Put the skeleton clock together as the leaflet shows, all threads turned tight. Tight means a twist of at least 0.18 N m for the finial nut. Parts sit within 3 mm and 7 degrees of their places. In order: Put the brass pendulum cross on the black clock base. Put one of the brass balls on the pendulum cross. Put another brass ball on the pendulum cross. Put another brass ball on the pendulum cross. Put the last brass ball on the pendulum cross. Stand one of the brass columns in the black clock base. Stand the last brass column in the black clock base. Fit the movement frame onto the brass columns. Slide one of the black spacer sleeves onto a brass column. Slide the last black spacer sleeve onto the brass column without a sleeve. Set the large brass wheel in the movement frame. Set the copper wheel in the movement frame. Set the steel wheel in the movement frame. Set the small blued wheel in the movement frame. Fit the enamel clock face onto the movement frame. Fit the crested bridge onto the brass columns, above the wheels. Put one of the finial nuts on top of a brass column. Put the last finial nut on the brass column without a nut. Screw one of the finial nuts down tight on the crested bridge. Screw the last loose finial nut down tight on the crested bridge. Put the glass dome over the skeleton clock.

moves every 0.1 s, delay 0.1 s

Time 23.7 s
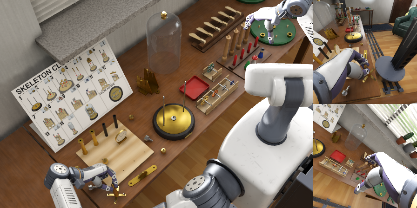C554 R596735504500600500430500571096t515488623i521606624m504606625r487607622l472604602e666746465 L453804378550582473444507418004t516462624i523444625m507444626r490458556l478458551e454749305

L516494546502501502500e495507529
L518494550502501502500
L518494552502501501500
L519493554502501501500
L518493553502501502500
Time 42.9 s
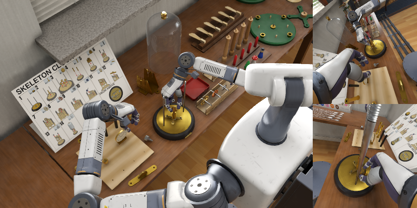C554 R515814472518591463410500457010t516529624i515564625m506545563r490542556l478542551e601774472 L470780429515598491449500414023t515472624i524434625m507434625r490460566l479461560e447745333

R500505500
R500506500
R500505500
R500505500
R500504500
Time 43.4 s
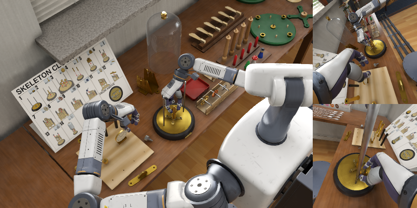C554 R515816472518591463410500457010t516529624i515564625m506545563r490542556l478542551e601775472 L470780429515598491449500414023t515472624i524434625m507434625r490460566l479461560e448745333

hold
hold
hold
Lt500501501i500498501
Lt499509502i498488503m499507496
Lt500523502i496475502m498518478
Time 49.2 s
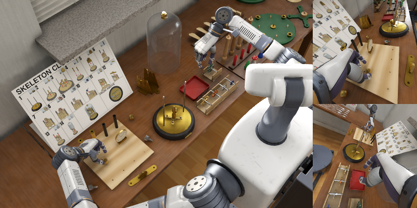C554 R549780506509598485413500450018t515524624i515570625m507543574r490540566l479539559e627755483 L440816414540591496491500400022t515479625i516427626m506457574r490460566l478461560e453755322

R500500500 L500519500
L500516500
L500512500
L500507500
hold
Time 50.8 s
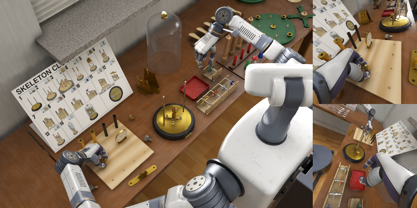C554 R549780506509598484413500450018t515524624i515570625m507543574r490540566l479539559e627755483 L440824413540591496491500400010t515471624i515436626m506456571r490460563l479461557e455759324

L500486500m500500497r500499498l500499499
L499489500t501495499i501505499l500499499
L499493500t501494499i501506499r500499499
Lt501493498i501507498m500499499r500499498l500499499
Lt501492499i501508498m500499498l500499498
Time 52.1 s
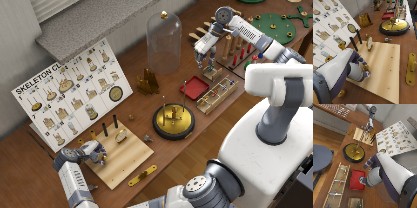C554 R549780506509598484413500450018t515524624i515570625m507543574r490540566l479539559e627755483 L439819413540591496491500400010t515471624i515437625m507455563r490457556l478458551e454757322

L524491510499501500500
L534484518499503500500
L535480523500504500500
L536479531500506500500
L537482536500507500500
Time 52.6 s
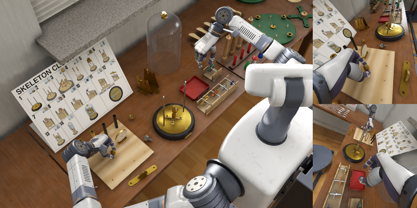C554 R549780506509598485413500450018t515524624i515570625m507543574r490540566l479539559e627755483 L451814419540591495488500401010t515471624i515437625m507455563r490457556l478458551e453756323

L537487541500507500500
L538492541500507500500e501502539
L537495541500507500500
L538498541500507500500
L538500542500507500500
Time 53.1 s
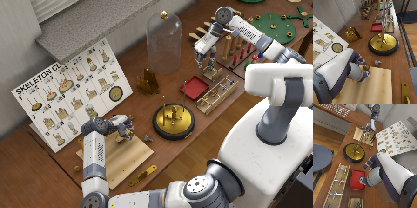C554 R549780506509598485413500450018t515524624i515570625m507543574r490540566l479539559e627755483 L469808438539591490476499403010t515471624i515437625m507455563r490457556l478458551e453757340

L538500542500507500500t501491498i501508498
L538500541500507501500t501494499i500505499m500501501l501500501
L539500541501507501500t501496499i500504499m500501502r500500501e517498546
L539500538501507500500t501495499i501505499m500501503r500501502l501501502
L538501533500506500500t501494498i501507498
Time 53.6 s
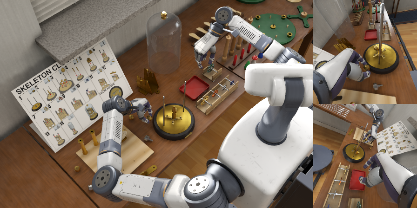C554 R549780506509598485413500450018t515524624i515570625m507543574r490540566l479539559e627755483 L488808458537592485464499407011t515471624i515436625m507455564r490457556l478458551e461759362

L537503519500504500500t501492498i501508498m500500501
L534505505t501496499i501505499
L523509497m500500501r500500501
L512510497l500500501
L503508499t500495499i500506498
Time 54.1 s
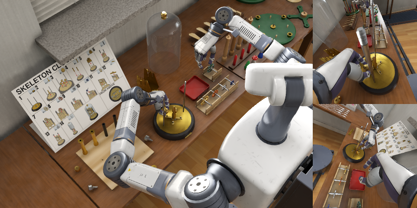C554 R549780506509598484413500450018t515524624i515570625m507543574r490540566l479539559e627755483 L505810466536591483459499409010t516471624i515436626m507456566r490458558l478459553e468760372

L501505500t500494499i500507498
L500503500t501493498i501508498m500500499r500500499l501500499
Lt501491498i501508498m500499498r500499498
Lt501490498i501509498l500499498
Li502510497m500499498r500499498
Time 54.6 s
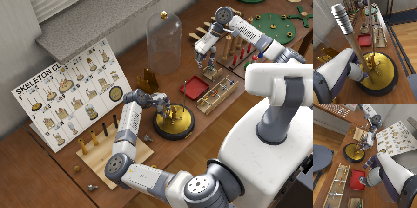C554 R549780506509598484413500450018t515524624i515570625m507543574r490540566l479539559e627755483 L506813466537591483459499409010t516471624i515436625m507456565r490458558l479459553e468762372

L500500500
hold
hold
hold
L500501500501500500500
L499502500
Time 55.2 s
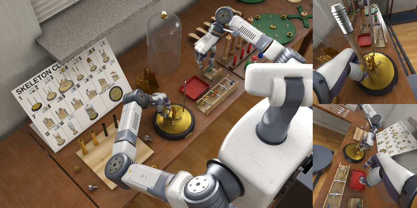C554 R549780506509598484413500450018t515524624i515570625m507543574r490540566l479539559e627755483 L506813466537591483459499409010t516471625i516437625m507455564r490457557l478458552e468762372

L499503499501500500500
L499503499501500500500
L500504500
L500505500
L500505500
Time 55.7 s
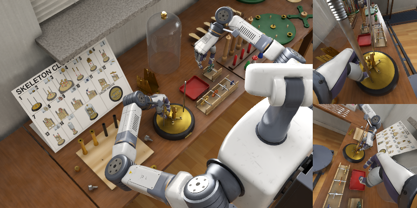C554 R549780506509598485413500450018t515524624i515570625m507543574r490540566l479539559e627755483 L505814465537592484459501409010t516471625i516437625m507455564r490457557l478458552e469763371

L500505500
L500505501
L500505500
hold
hold
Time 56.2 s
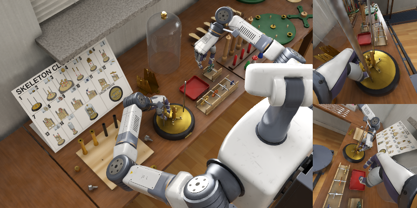C554 R549780506509598485413500450018t515524624i515570625m507543574r490540566l479539559e627755483 L505817465537592484459501409010t516471625i516437625m507455564r490457557l478458552e470764371

L500500500
hold
Lt501492498i501507498m500500499r500500499
Lt500497499i500502499m500500499
Lt500501500i500499500m500500501r500500501
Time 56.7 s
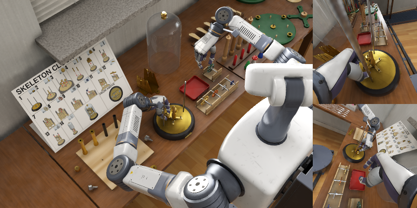C554 R549780506509598485413500450018t515524624i515570625m507543574r490540566l479539559e627755483 L505817465537592484459501409010t516471624i516437625m507455563r490457556l478458551e470764371

Lt500503500i500497500m500500501r500500501
Lt500505500i500496500
hold
Lm500501503r500500502l500501501
Li500498500m500501506l501503503
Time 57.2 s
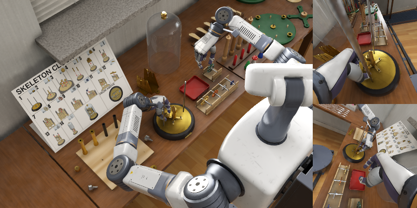C554 R549780506509598484413500450018t515524624i515570625m507543574r490540566l479539559e627755483 L505817465537592484459501409017t515476624i516432625m507455564r490457557l478458552e470764371

Lm499500506r500503504l500501503
L499498500m499500506r500501503l501501506
L499495500m500500502
L498491501m500500502r500500502l501501504
L498488501m500500502r500500502
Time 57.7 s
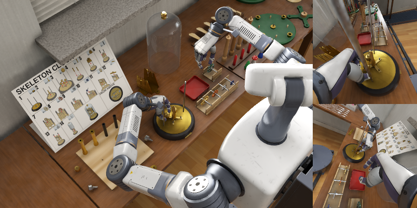C554 R549780506509598484413500450018t515524624i515570625m507543574r490540566l479539559e627755483 L505816465537592484459501409019t515477624i516430625m506456572r490459562l479461558e469763371

L496483502r500500502
L494480502501501501500t500502500i500498500r500500502e491488501
L489482502503502505500m500500501
L484487500505502510500
L481494499507502514500t500501500i499499500r500501501
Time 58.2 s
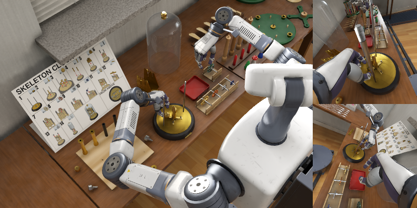C554 R549780506509598484413500450018t515524624i515570625m507543574r490540566l479539559e627755483 L503808466534593486458502409021t515478624i516428625m506456574r490459565l479461559e466759371

L480499499508503516500
L479503499509504516500
L479503499509504516500r500500501
L478504499509503516500
L479504499509503517500
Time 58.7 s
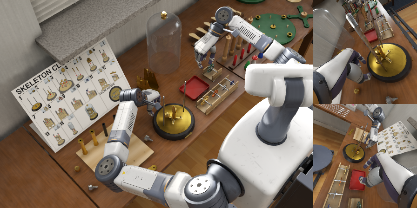C554 R549780506509598484413500450018t515524624i515570625m507543574r490540566l479539559e627755483 L492808466509600498453502412022t515479624i515427625m506456574r490460566l479461559e461756367

L479504499509504517500
L479504499509504516500
L478504499509503516500
L479506498509503516500
L479506498509503516500
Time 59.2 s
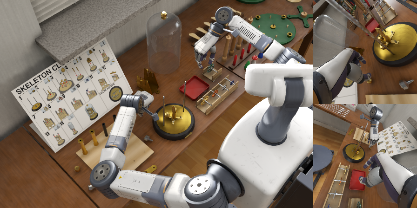C554 R549780506509598484413500450018t515524624i515570625m507543574r490540566l479539559e627755483 L480809467482597514447502415022t515479624i515427625m506456574r490460566l479461559e458755361

L480506499509503515500
L482509500507503513500
L485513501505503511500
L489515502503501506500
L494514502
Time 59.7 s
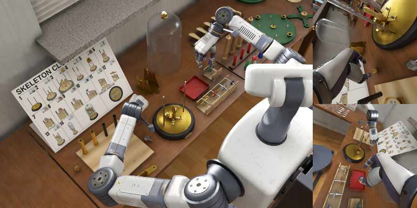C554 R549780506509598485413500450018t515524624i515570625m507543574r490540566l479539559e627755483 L470813467461588527442500418022t515479624i515427625m506456574r490460566l479461559e457757356

L498510501
L499505501
hold
L500501500
hold
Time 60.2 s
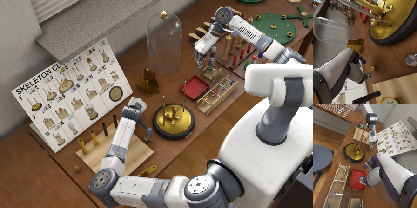C554 R549780506509598485413500450018t515524624i515570625m507543574r490540566l479539559e627755483 L468817468459587529443500418022t515479624i515427625m506456574r490460566l479461559e458759357

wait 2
L497508502500500501500e501499503
L495516504
L495520504
L496518503
L496515502
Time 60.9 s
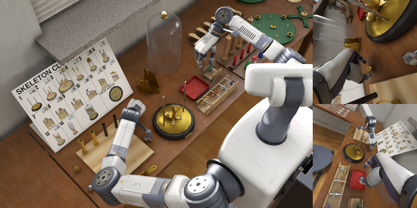C554 R549780506509598485413500450018t515524624i515570625m507543574r490540566l479539559e627755483 L467823469459587528443499418022t515479624i515427625m506456574r490460566l479461559e459759358

L497511502
L499507500
hold
hold
Lt500495500i500505500
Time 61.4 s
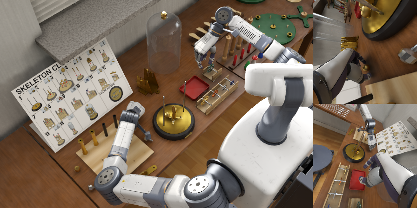C554 R549780506509598484413500450018t515524624i515570625m507543574r490540566l479539559e627755483 L466827469459587529442500418022t515479624i515427625m506456574r490460566l479461559e461761359

Li500510500
Lt500495500i500507500
Lt500496500i500505500
Lt499496500i500503500
Lt499500500i500501500
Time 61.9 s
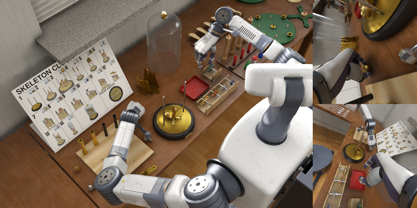C554 R549780506509598484413500450018t515524624i515570625m507543574r490540566l479539559e627755483 L466827469459586529443500418012t515473624i515435626m506456574r490460566l479461559e461761359

Lt501496499i501505499r500500499
Lt501492498i501509497m500500497r500500497l500500498
L500499501t501490497i501510497l501500497
L500495501t501489497i502510497m500500497r500500497
L500490500m500500497r500500497l501499497
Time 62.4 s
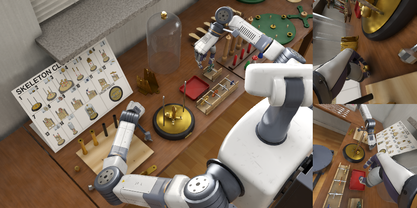C554 R549780506509598484413500450018t515524624i515570625m507543574r490540566l479539559e627755483 L466827470459587528443500418010t515472624i515437625m506456571r490460564l479461557e461761359

L500486500m500500497r500500497
L500486499t501490498m500500497r500500497l500500498
L500489500m500500497r500500497l500500498
L500493500
Lm500500497r500499498l500499498
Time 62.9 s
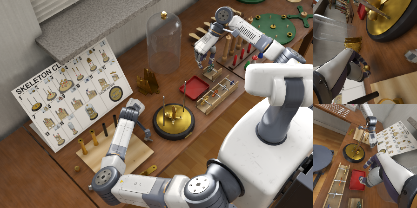C554 R549780506509598484413500450018t515524624i515570625m507543574r490540566l479539559e627755483 L466821469459586529443500418010t515472624i516437625m506456567r491460559l479461554e459759358

hold
L500499500i500509497m500500497r499499498
hold
Lm500499498r499499499l500499499
hold
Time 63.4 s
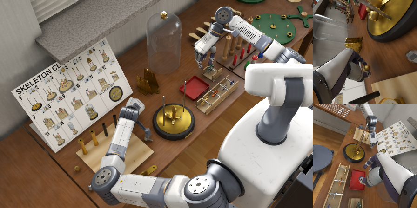C554 R549780506509598484413500450018t515524624i515570625m507543574r490540566l479539559e627755483 L466821469459586529443500418010t516472624i515437625m507455563r490459557l478459551e459759358

hold
L504493489500501500500r500498499
L507484476500502500500
L511476463500503500500
L514473458500503500500
L525476458500503500500
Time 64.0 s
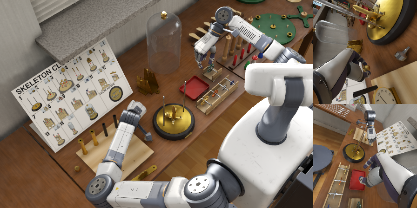C554 R549780506509598484413500450018t515524624i515570625m507543574r490540566l479539559e627755483 L469814460459586530440500420011t516472624i515437625m507455562r490457556l478459551e456757351

L536481463500504500500
L548490471499504500500
L554495479499504500500
L559500484499503500500e510517504
L558500489499503501500
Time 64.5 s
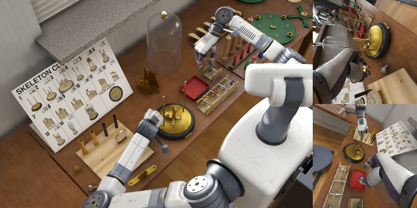C554 R549780506509598484413500450018t515524624i515570625m507543574r490540566l479539559e627755483 L489807444461586532435499424011t516472624i515437625m507455562r490457556l478459551e454759338

L556500501500503501500
L553500516500504500500
L548501529499504500500
L542502537499503500500
L530503539500502500500
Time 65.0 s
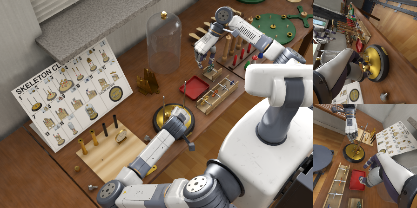C554 R549780506509598485413500450018t515524624i515570625m507543574r490540566l479539559e627755483 L515808449462586533431498427011t516472624i515437625m507455562r490457556l478459551e463768351

L519505535
L509508524
L504510512
L501509503
L500506500
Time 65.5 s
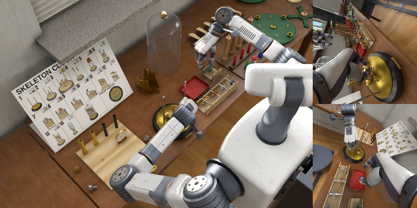C554 R549780506509598485413500450018t515524624i515570625m507543574r490540566l479539559e627755483 L522811462463586534430498428011t516472624i515437625m507455562r490457556l478459551e472771365

hold
L500501500
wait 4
L500500501499500500500
hold
L499500501499500499500
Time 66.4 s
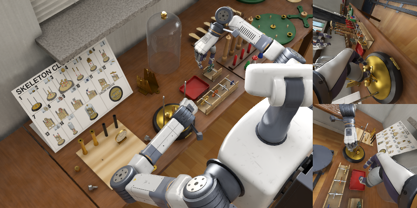C554 R549780506509598484413500450018t515524624i515570625m507543574r490540566l479539559e627755483 L522813462463586534430498428011t516472624i515437625m507455562r490457556l478459551e472771365

L499500500498500499500
hold
L500501501
L500504500
L500506500
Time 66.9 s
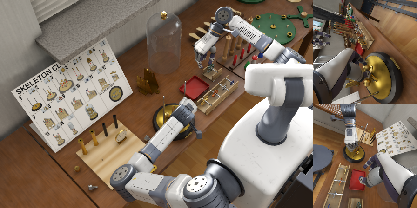C554 R549780506509598485413500450018t515524624i515570625m507543574r490540566l479539559e627755483 L522813462463587532430497428011t516472624i515437625m507455562r490457556l478459551e472770366

L500506500
L500506500
L500505500
L500504500
hold
